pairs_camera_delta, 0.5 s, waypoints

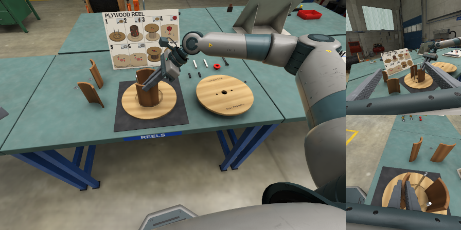R -114 -121 658, -72 49 50, -11 -78 61, 12. L -416 -26 334, 43 -66 61, 90 31 -30, 128. Base. Camera 1448, 0 -61 -79

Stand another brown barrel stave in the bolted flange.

R: position x=+4 y=+3 z=+5 rotation rx=+0.0 ry=+0.4 rz=-0.3 grip=-12 | L: position x=+0 y=+0 z=+0 rotation rx=-0.1 ry=+0.1 rz=+0.0 | base forward=+0 left=+0 turn_left=+0.0
